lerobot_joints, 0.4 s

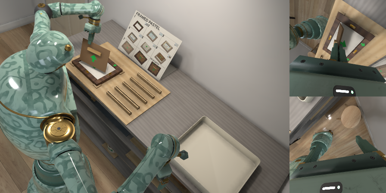R joints 96 85 -67 113 156 -143 86, 362 -438 281, 0 1 -100, 1 -100 -1, 110. L joints 117 89 -109 98 154 -131 9, 332 490 189, -26 -22 -94, 72 60 -34, 3. Torso joints 344. Base. Camera 85 -730 1162, 33 56 -76, 92 -36 13
{"right_j1.pos": 95.6, "right_j2.pos": 85.0, "right_j3.pos": -66.8, "right_j4.pos": 113.5, "right_j5.pos": 155.7, "right_j6.pos": -142.5, "right_j7.pos": 85.6, "right_grip.pos": 100, "left_j1.pos": 117.0, "left_j2.pos": 88.7, "left_j3.pos": -109.0, "left_j4.pos": 98.1, "left_j5.pos": 153.9, "left_j6.pos": -131.3, "left_j7.pos": 8.9, "left_grip.pos": 3, "t1.pos": 344.5, "forward.pos": 0.0, "left.pos": 0.0, "turn_left.pos": 0.0}

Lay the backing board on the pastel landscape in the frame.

{"right_j1.pos": 95.6, "right_j2.pos": 85.0, "right_j3.pos": -66.8, "right_j4.pos": 113.5, "right_j5.pos": 155.7, "right_j6.pos": -142.5, "right_j7.pos": 85.5, "right_grip.pos": 100, "left_j1.pos": 114.4, "left_j2.pos": 88.4, "left_j3.pos": -109.9, "left_j4.pos": 98.5, "left_j5.pos": 150.2, "left_j6.pos": -126.9, "left_j7.pos": 3.6, "left_grip.pos": 0, "t1.pos": 344.4, "forward.pos": 0.0, "left.pos": 0.1, "turn_left.pos": 0.0}
